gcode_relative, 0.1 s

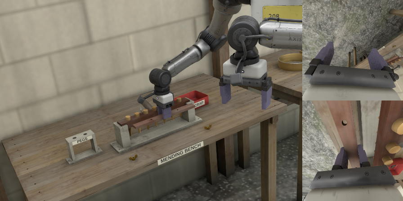R 121 -540 134, 0 0 -100, -44 -90 0, 29. L 528 0 452, 0 0 -100, 0 -100 0, 94. Base. Camera 1373 335 862, -74 -55 -39, -55 82 -13

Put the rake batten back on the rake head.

T1 G91 G1 X-8.3 Y-17.0 Z13.8 A0.0 B0.0 C0.0 S0.0
